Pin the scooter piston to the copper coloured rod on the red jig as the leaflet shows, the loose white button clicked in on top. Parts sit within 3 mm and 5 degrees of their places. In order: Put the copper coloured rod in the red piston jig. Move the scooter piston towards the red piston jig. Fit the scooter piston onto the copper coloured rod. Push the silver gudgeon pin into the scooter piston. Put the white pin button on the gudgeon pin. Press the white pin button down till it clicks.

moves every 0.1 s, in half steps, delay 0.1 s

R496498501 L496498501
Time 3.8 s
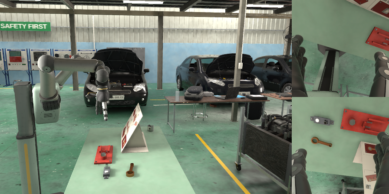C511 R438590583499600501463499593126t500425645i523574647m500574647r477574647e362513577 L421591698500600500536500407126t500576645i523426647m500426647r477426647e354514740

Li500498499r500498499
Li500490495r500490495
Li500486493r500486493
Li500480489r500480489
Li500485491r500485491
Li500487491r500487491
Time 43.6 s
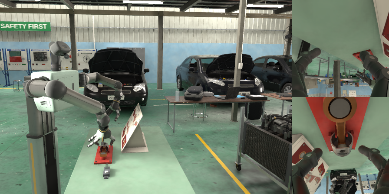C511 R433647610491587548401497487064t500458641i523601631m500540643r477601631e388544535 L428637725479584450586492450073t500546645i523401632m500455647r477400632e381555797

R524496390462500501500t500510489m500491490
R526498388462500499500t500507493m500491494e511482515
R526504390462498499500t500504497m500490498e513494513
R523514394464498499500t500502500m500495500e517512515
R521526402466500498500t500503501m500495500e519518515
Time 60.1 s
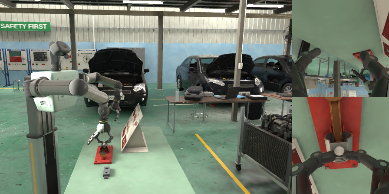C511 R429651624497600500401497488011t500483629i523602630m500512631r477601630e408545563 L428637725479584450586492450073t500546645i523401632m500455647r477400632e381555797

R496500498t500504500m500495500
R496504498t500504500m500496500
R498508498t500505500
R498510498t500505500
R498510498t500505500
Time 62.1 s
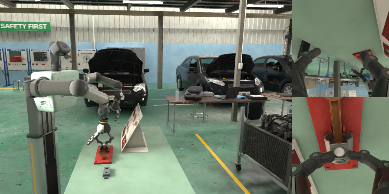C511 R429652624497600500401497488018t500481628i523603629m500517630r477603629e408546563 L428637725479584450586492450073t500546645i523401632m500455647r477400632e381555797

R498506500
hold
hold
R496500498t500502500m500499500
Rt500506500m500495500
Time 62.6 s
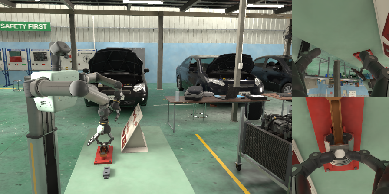C511 R429654625497600500401497488019t500481629i523603629m500517630r477603629e408547563 L428637725479584450586492450073t500546645i523401632m500455647r477400632e381555797

hold
Rt500499500m500495500
Rt500499500m500499500
Rt500502499i500499501m500496498r500498502
Rt500503498i500496503m500496497r500495504
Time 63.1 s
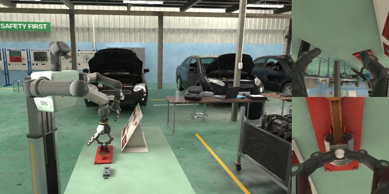C511 R429653624497600500401497488014t500482629i523603629m500514631r477603629e408547563 L428637725479584450586492450073t500546645i523401632m500455647r477400632e381555797

Rt500504498i500495505r500494505
Ri500495504m500496498r500495504
R498498500i500494505r500494505
R498496500i500494504
R498494498i500496503m500495498
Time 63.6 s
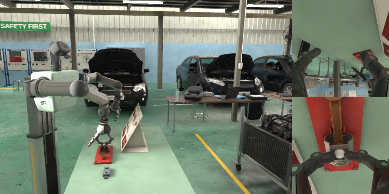C511 R429653625497600500401497488013t500483628i523596634m500514630r477596635e408547563 L428637725479584450586492450073t500546645i523401632m500455647r477400632e381555797

R498492498t500504498i500497502r500499500
Rt500505498i500495503m500493497
Rt500504498i500496502m500494497r500499500
R498500498t500501499i500501500m500498499r500502499
Rt500499500i500504498m500500499
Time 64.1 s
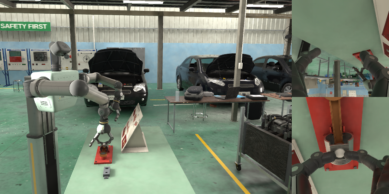C511 R429653625497600500401497488013t500483629i523589640m500514631r477589640e408547563 L428637725479584450586492450073t500546645i523401632m500455647r477400632e381555797

R496500498m500501500
Rt500498500m500502500
hold
R498500500t500497500m500503500
Rt500498500i500504497m500503500r500506495
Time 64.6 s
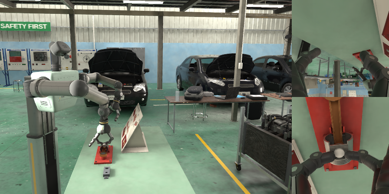C511 R429653624497600500401497488016t500482629i523593637m500515631r477591639e408547563 L428637725479584450586492450073t500546645i523401632m500455647r477400632e381555797

R498498498m500503500r500505496
R498490498i500504497r500504497
R496480498i500504496r500510492
R490464495i500504496
R479448487t500499500m500501500r500507494e489464487
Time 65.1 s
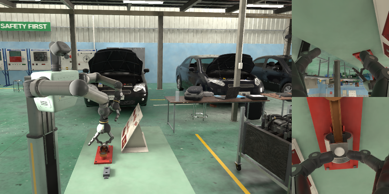C511 R429651625497600500401497488021t500480629i523597634m500518631r477594636e408546563 L428637725479584450586492450073t500546645i523401632m500455647r477400632e381555797

R464438478t500495500i500506495m500505500r500504496e480454473
R452434471t500492501m500508500r500502498
R441430466t500489501i500506495m500510500e463438461
R437428462m500508500e455422465
R437434464
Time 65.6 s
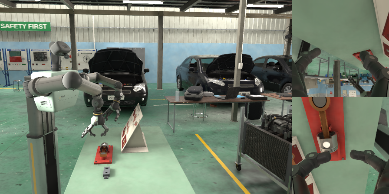C511 R419635619498600500401498488034t500473629i523601631m500525631r477602629e401532554 L428637725479584450586492450073t500546645i523401632m500455647r477400632e381555797

R444440468
R458456475t500499500
R473472484
R487486493
hold
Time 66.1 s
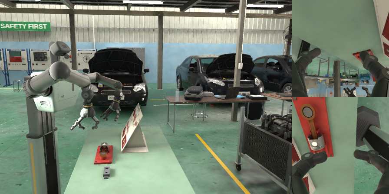C511 R406621611498600500401498488044t500468629i523602629m500530631r477602629e390521545 L428637724479584450586492450073t500546645i523401632m500455647r477400632e381555797

R498498500
hold
hold
hold
R496500498
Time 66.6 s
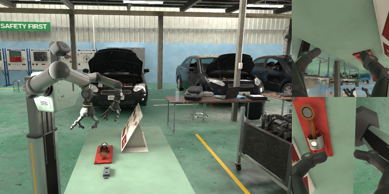C511 R406620611497600500401497488044t500468629i523602629m500530631r477602629e390521545 L428637725479584450586492450073t500546645i523401632m500455647r477400632e381555797

hold
hold
hold
hold
hold
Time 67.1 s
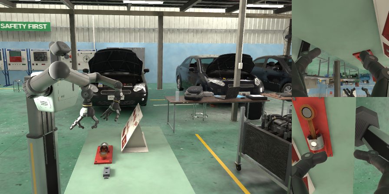C511 R406621611497600500401497488044t500468629i523602629m500530631r477602629e390521545 L428637725479584450586492450073t500546645i523401632m500455647r477400632e381555797

done
